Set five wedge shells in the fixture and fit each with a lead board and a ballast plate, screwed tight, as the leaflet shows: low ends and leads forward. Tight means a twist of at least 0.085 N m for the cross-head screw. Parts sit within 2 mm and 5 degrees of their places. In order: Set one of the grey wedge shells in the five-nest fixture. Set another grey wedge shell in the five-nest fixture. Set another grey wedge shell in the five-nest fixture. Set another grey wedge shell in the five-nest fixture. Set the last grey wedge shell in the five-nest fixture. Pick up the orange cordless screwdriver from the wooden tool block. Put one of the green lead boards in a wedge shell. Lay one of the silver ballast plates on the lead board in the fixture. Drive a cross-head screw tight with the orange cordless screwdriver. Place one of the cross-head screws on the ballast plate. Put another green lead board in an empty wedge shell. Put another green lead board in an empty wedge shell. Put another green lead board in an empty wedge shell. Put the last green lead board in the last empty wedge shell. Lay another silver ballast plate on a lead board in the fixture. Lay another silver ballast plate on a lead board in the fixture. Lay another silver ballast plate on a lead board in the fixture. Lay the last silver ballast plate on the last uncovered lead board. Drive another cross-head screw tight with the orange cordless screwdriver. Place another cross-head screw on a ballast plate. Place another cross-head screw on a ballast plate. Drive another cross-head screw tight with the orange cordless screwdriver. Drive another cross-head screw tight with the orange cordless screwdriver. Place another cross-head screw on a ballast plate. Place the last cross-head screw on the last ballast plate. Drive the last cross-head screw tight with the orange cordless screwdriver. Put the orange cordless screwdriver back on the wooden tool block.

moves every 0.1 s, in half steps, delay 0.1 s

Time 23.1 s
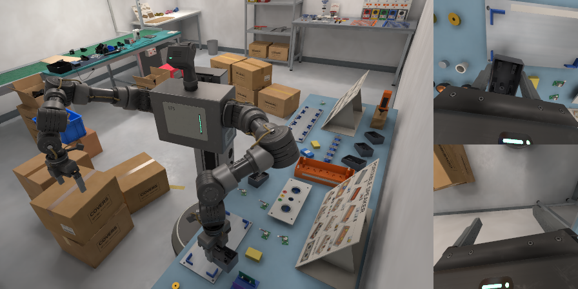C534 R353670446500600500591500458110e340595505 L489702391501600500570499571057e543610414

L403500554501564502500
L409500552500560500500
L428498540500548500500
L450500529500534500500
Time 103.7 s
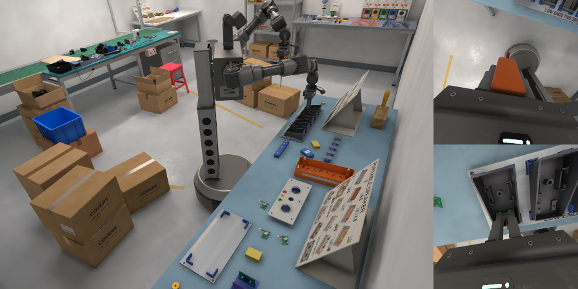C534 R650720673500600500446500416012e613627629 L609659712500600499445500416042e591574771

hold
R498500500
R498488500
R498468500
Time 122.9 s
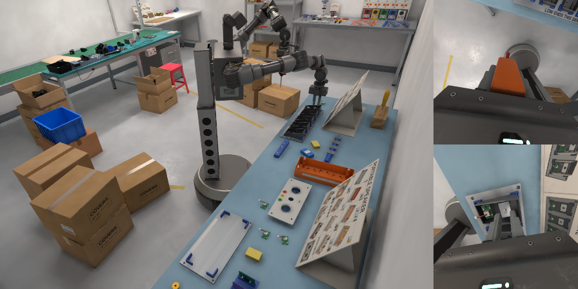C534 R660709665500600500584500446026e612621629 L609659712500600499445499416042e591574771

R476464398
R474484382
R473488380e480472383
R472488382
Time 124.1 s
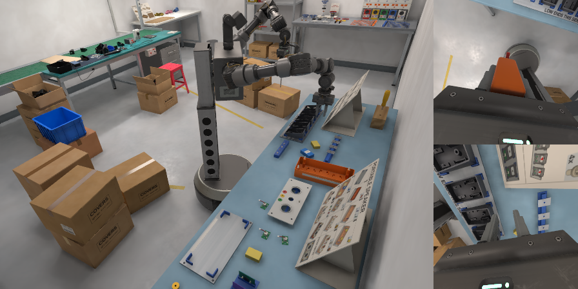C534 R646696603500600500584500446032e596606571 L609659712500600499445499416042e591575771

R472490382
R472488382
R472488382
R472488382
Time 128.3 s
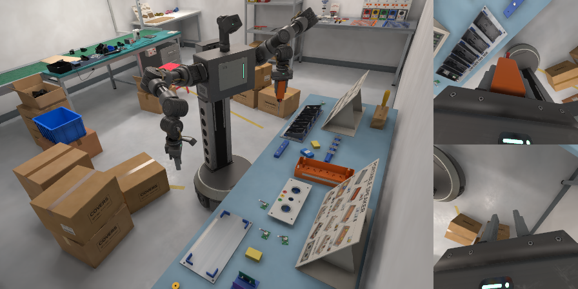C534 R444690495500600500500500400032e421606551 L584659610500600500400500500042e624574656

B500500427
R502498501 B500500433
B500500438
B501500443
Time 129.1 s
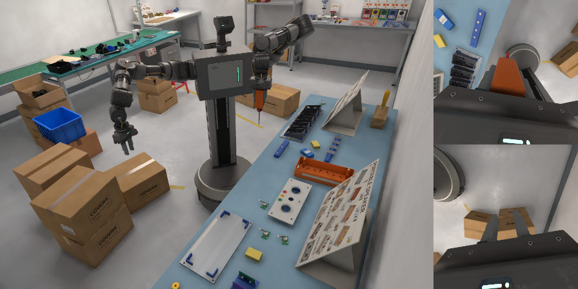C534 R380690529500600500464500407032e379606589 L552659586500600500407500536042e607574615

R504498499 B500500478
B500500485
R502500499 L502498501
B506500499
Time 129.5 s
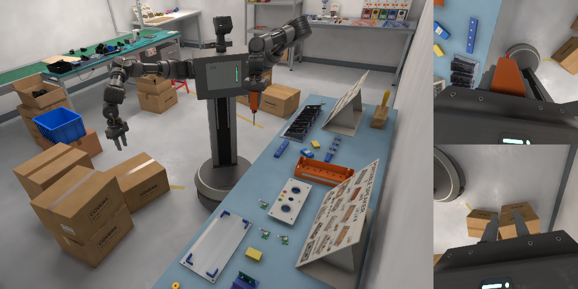C534 R370689538500600500458500409032e373606598 L545659583499600500409500542042e602574608

B518500501
B533500500
R503504490 B545500499
B555500498
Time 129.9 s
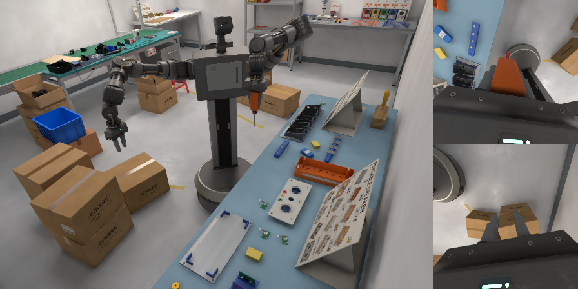C534 R372689532500600499458499409032e374606591 L546659578499600499409500542042e603574602

B562500498
B565500498
B564500499
B560500499
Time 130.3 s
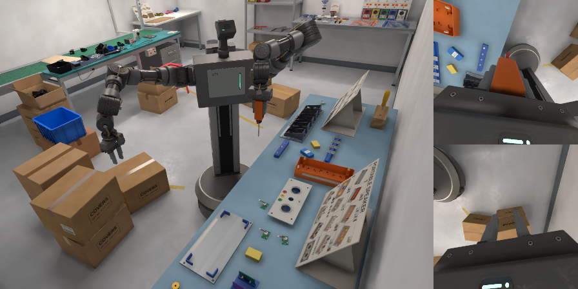C534 R374689507500600500458500409032e377606567 L549659552499600500409500543042e606575577

B552500500
B541500500
B527500500
hold
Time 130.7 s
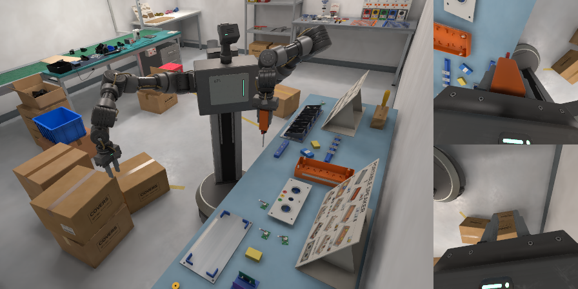C534 R377690484500600500458500409032e380606545 L551660529499600500410499543042e608575555

B503500504
B499500513
B500500524
L505500497 B500500534
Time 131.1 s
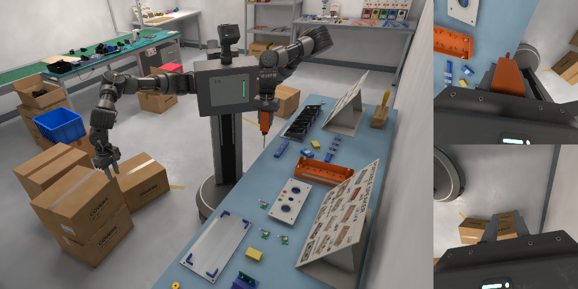C534 R378689481500600500458500409032e381606541 L552659528500600500409500542042e609574553

R506500495 B500500542
B500500551
B500500558
R502498501 L500496504 B500500565
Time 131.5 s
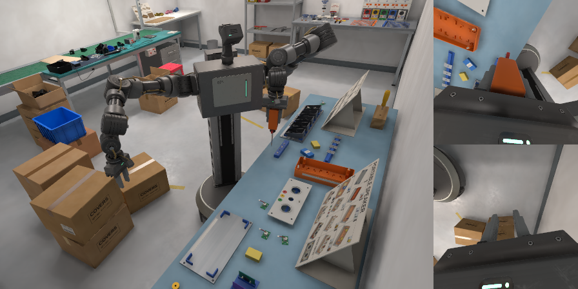C534 R396690467500600500469500405032e391606527 L564660533499600500405499531042e617575565

B499500570
B500500575
L502498501 B500500581
R502498501 B500500583
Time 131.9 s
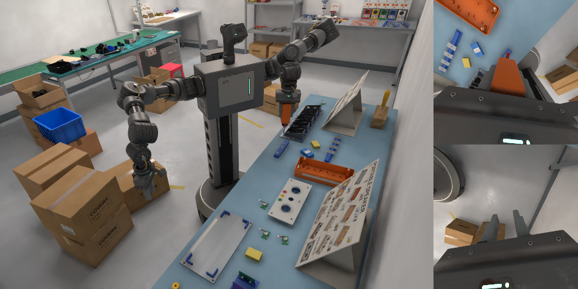C534 R430690447500600500489500401032e414606505 L581659546500600500401500512042e628574588

R502498501 B500500585
B500500586
B500500586
B500500585
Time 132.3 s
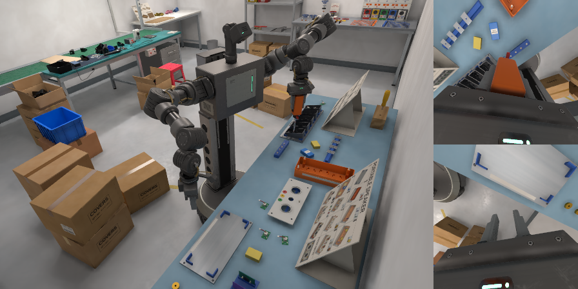C534 R476689433500600500513500401032e447606486 L599659566500600500401499488042e634575617

B500500583
B500500578
B500500573
B500500567
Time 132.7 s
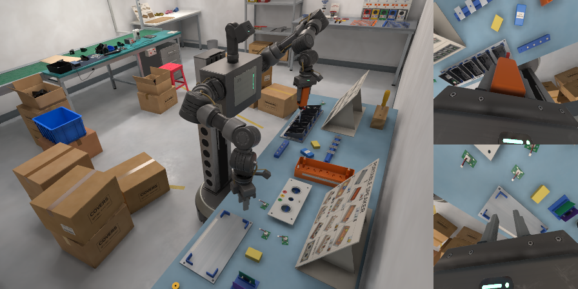C534 R523689431500600500536500407032e482606475 L612659589500600499407499464042e633575647

B500500561
R496500502 B500500553
B500500546
R496500499 L497498499 B500500536
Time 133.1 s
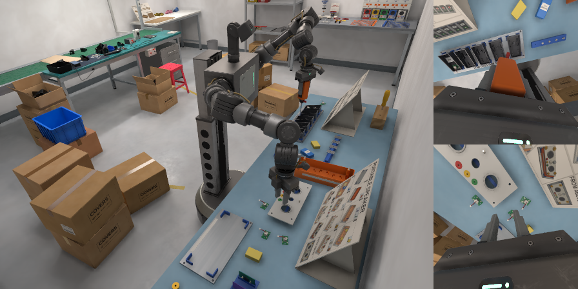C534 R558689437500600500552500415032e510606473 L617659608500600499414499448042e627575669

B500501528
B500501517
R495500497 L499496496 B500501508
hold
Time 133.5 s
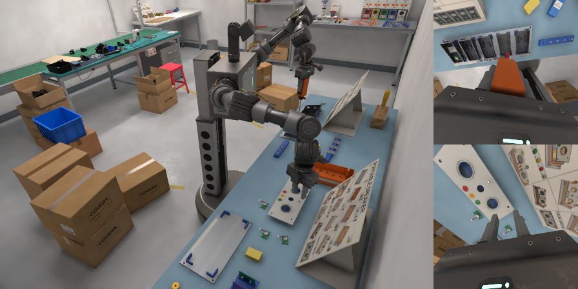C534 R574689442500600500559500419032e522606473 L618659617500600499419499441042e624575678

hold
L498498500
R500498502
hold
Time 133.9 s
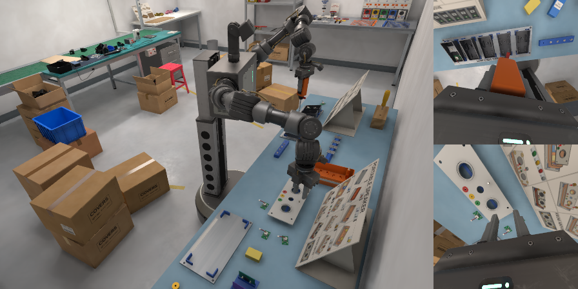C534 R574690441500600500559500419032e522606473 L618659616500600499419500441042e623574678

hold
hold
R490506486500512500500 L512500514 B500500500
R480514470500528500500 L526502531
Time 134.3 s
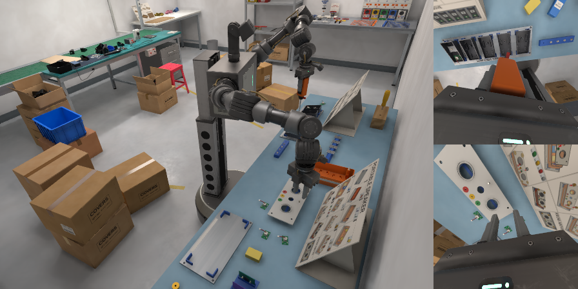C534 R574689442500600500559500419032e522606473 L618659617500600499419500441042e623575678

R465526449500548500500 L544508555
R458532436500560500500 L556510569
R448538424500570500500 L565512579
R448540422500572500500 L567510580e504518573
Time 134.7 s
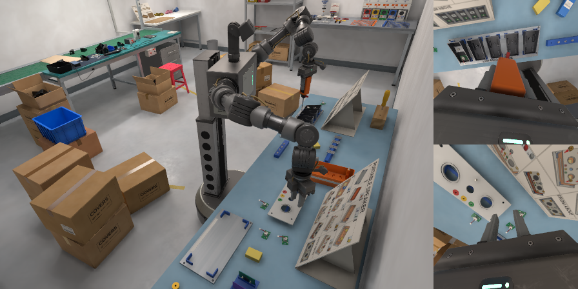C534 R568694433500600500535500406032e522611472 L626661625500600499419499441042e625577687

R452548429498566500500 L568512582e498516568
R459556440498556500500 L568512582e491506564
R474566461498538500500e522562497 L568510582e485502557
R487568479500518500500e518562498 L569510582e488504552
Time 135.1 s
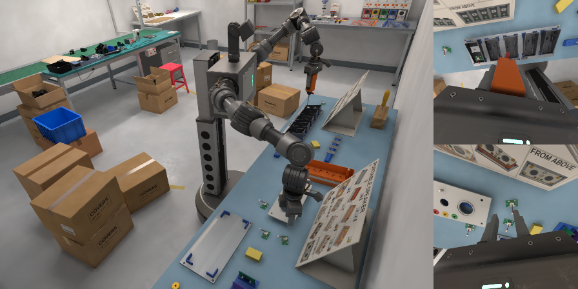C534 R559703419500600500492500400032e525620470 L639664641499600499419499441042e626581701

R494564493500506500500e510554498 L570510584e492514551
R500546498e504534499 L568514582e497520546
R500524500e500516498 L562522575
R500508500e500506500 L553530565501500498500
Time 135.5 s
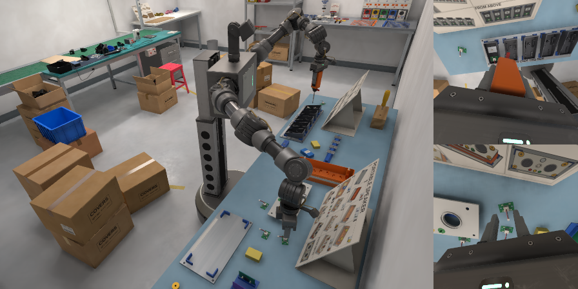C534 R557715417500600501483501401032e528630470 L652666657499600499419499441042e624583712

L535536541e513534519
L517536519
L505522503
L500506498
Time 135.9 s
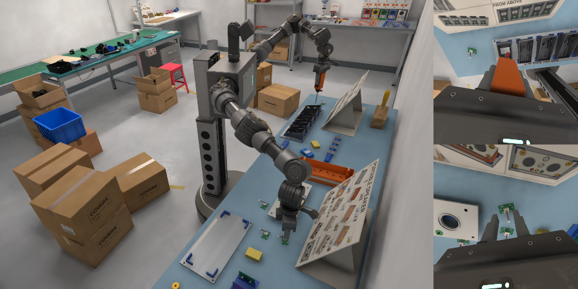C534 R557716417500600500483500401032e528631470 L660673666500600500419500441042e626589716

hold
hold
hold
R500512500500502500500
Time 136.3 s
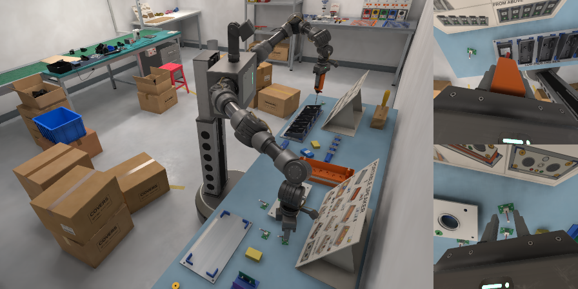C534 R557716417500600500483500401032e528631470 L660674666500600500419500441042e626590716

R498526499498504500500
R498532499
R498528499500502500500
R500522500
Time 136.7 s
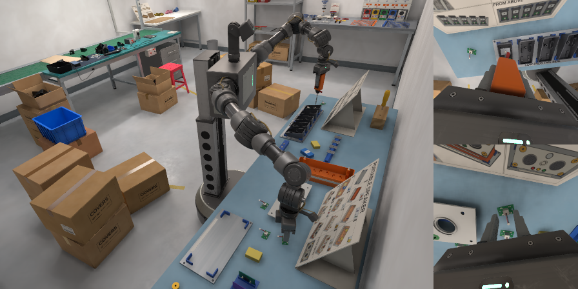C534 R557720417500600500482500402032e528633470 L660674666500600500419500441042e626590716

R500520500500502500500
R500514500
R500508500500500500468
hold
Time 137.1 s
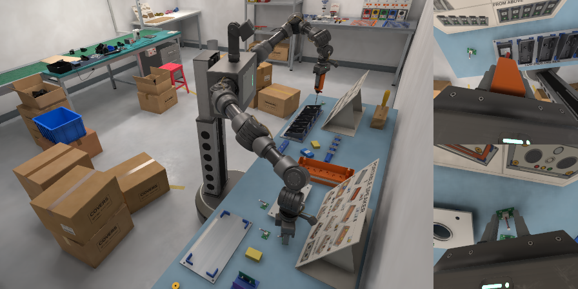C534 R557724416500600500481500402032e529636470 L660674666500600500419500441042e626590716

hold
hold
hold
hold
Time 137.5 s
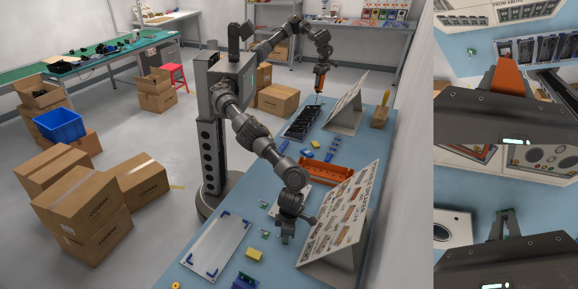C534 R557724416500600500481500402012e530637470 L660674666500600500419500441042e626590716

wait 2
L500500500
L502506501
L504510501
L502510501
L500510500
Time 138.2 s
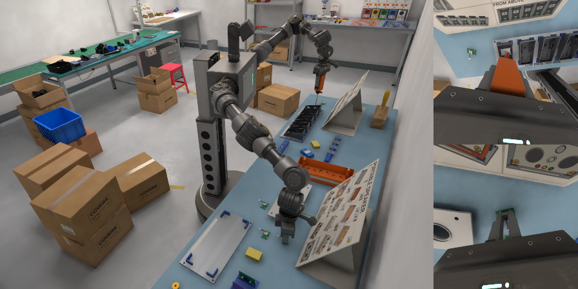C534 R557724416500600500481500402012e530637470 L660676666500600500419500441042e627591716

L498510500
L498510500500502500500
L500510500
L500510500
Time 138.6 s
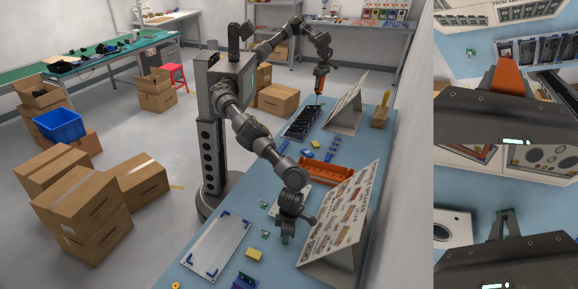C534 R557724416500600500481500402012e530637470 L660678666500600500419500441042e627592716

L500510500
L498510500
L498512500
hold
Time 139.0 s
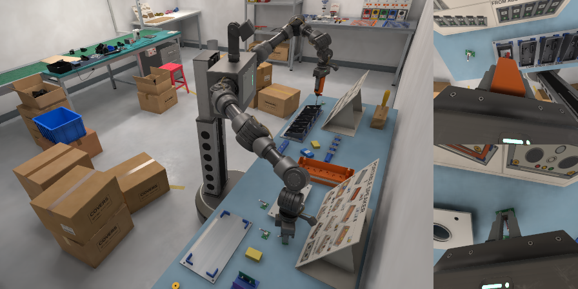C534 R557724416500600500481500402012e530637470 L660680666500600500419500442042e628593716

R502500500 L500510502500502502500
hold
R502498500498500500500
hold
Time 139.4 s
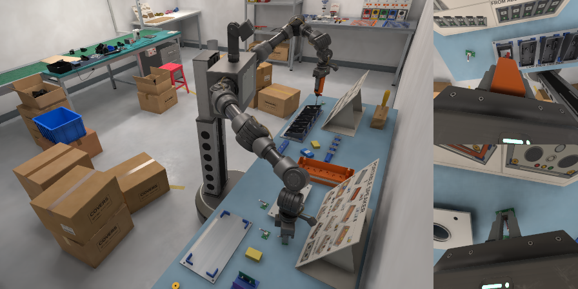C534 R557724416500600500481500402012e530637470 L660680666500600500418500442042e628593716

hold
hold
L500510502
L500510502500502502500
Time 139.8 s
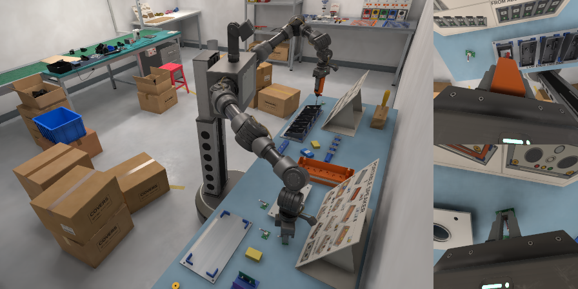C534 R557724416500600499481499402012e529636470 L660680666501600500418501443042e628593716

hold
hold
hold
hold
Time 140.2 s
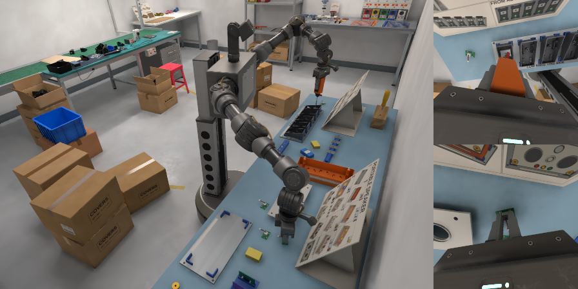C534 R557724416500600499481499402012e529636470 L660680666500600500418500443042e628593716

L499510502
hold
L499508502500502500500
hold
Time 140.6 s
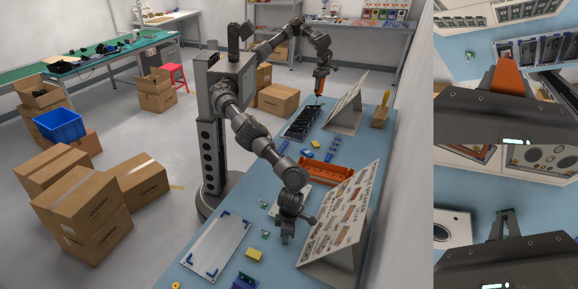C534 R557724416500600499481499402012e529636470 L660680666501600500418501443042e628594716

L500510502
hold
hold
hold
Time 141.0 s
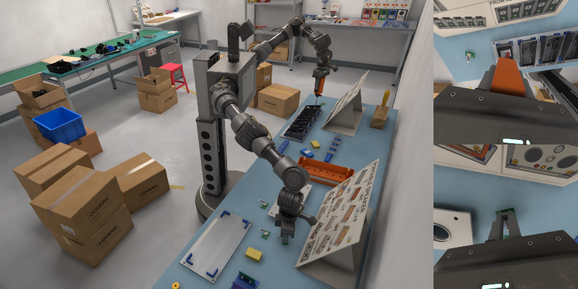C534 R557724416500600499481499402012e529636470 L660681666501600500417501444042e628594716

L500510502499502502500
hold
hold
hold
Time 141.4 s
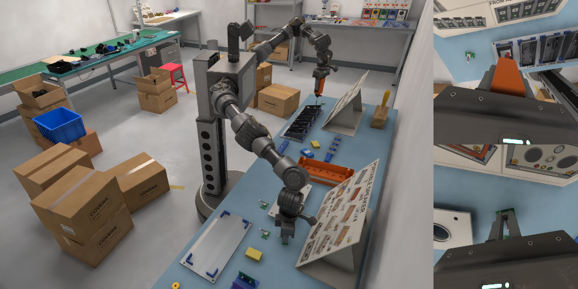C534 R557724416500600499481499402012e529636470 L660681666500600500417500445042e628594716

hold
L499510502
L499510502500502500500
hold
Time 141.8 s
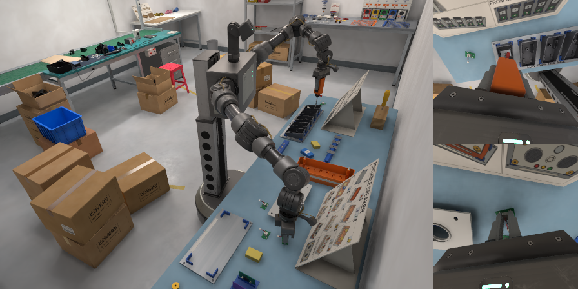C534 R557724416500600499481499402012e529636470 L660681666500600500417500445042e629594716

hold
L500510502
hold
hold
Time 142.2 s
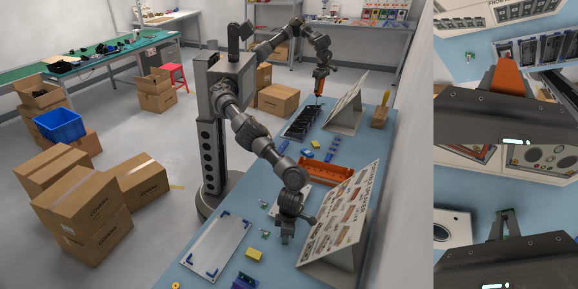C534 R557724416500600499481499402012e529636470 L660681666501600500416500445042e629594716

L500510502
L500510502500502502500
hold
hold
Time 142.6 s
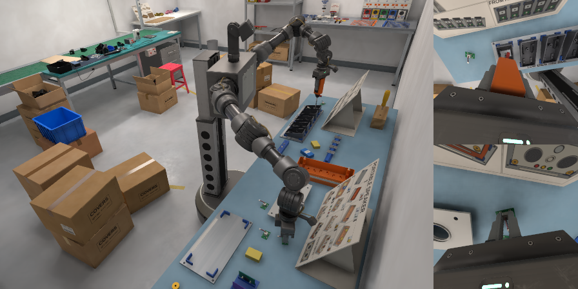C534 R557724416500600499481499402012e529636470 L660682666501600500416500446042e629594716

hold
L499510502
hold
hold
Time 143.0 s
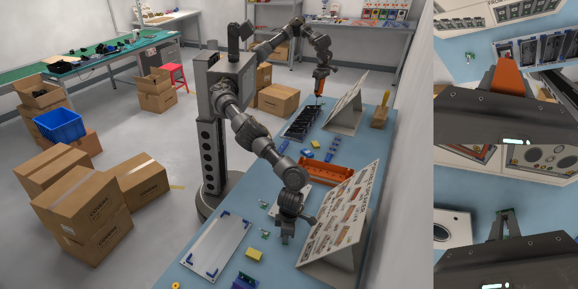C534 R557724416500600499481499402012e529636470 L660682666500600500416500446042e629594716

L500510502500502500500
hold
hold
hold
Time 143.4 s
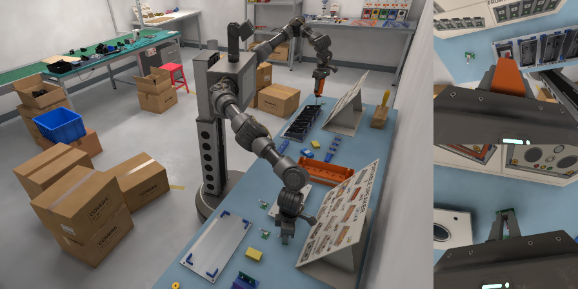C534 R557724416500600499481499402012e529636470 L660682666501600500416500446042e629594716

hold
hold
L500510502500504502500
hold
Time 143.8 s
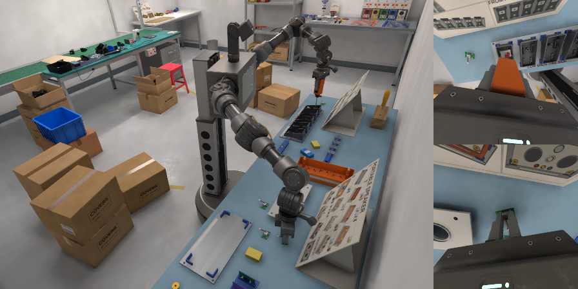C534 R557724416500600499481499402012e529636470 L660682666501600500416501445042e629594716

L502500501500502500500
hold
hold
hold
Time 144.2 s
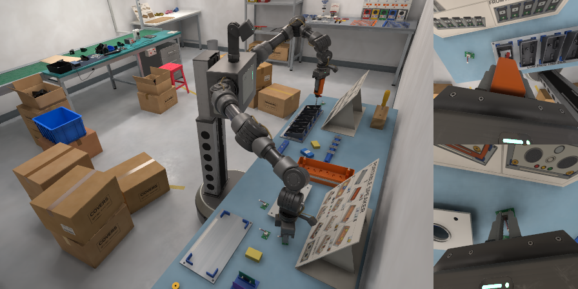C534 R557724416500600499481499402012e529636470 L660682666500600500417500444042e629594716

hold
R500476500 L500500500500494500500
R500450502 L500500500500486500500
R500416502 L500500500500482500500
